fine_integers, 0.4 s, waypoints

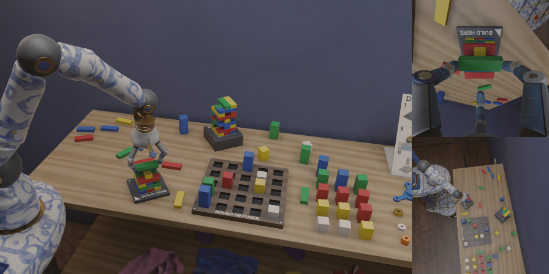R 374 -278 131, 21 15 -97, -10 99 14, 82, tips 0 -50 147, 43 26 147, -39 23 147. Base. Camera -642 -711 915, 82 18 -54, 22 -98 0
37417,-27783,13132,-1245,29130,2150,8188,0,-5045,14688,4349,2600,14704,-3945,2308,14655,0,0,0

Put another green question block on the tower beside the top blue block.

37390,-27965,12738,-1188,29156,2107,7869,0,-4801,14675,4118,2280,14686,-3971,2331,14657,-1,8,-1
